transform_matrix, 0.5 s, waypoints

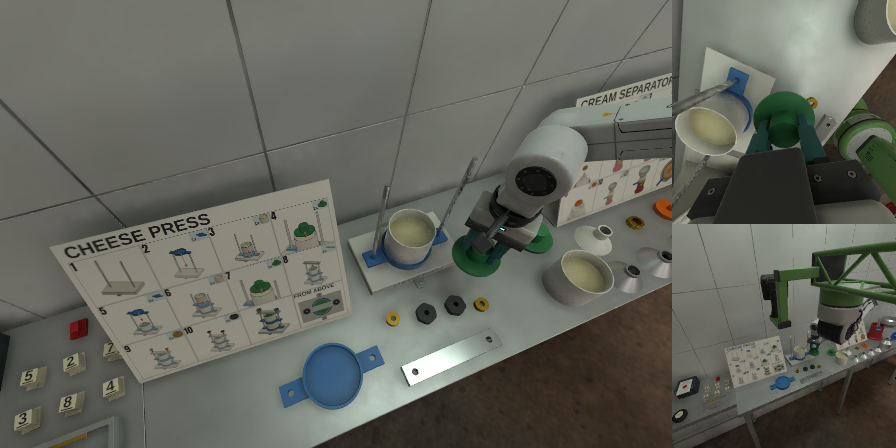R 684 -189 141, 0 -1 -100, -82 -57 0, 38. Base. Camera 508 169 665, 52 -20 -83, -36 -93 0
matrix: 0.571 -0.821 0.005 0.684 -0.821 -0.571 -0.008 -0.189 0.009 0.000 -1.000 0.141; gripper: 0.038
base: 0.000 0.000 0.000

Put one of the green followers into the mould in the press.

matrix: 0.731 -0.682 0.003 0.705 -0.682 -0.731 -0.007 -0.112 0.006 0.003 -1.000 0.163; gripper: 0.000
